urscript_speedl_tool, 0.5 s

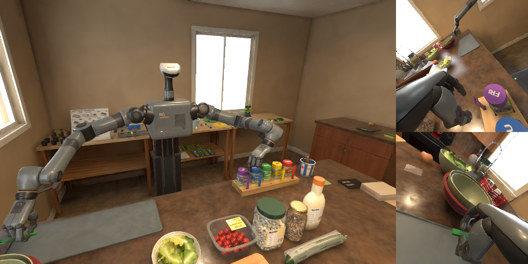R -624 600 547, 0 100 -1, 6 -1 -100, 2, tips 17 32 107, 25 56 109, 6 45 65, -13 42 58. L 324 520 950, -3 100 3, 80 0 60, 21, tips 17 -20 124, 26 -72 125, 6 -44 75, -13 -40 66. Base. Camera 701, 0 32 95, 100 -1 0

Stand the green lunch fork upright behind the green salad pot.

speedl(in_tool([0.149, -0.046, -0.106, -0.18, -0.56, -0.45]), a=5) # right
rq_move(255) # right
set_thumb([0.000, 0.000, 0.000]) # right
set_index([0.000, 0.000, 0.000]) # right
set_middle([0.000, 0.000, 0.000]) # right
set_ring([0.000, 0.000, 0.000]) # right
speedl(in_tool([0.047, -0.278, -0.047, -0.01, -0.03, 0.17]), a=5) # left
rq_move(199) # left
set_thumb([0.000, 0.000, 0.000]) # left
set_index([0.000, 0.000, 0.000]) # left
set_middle([0.000, 0.000, 0.000]) # left
set_ring([0.000, 0.000, 0.000]) # left
set_base([0.000, 0.000, 0.000])
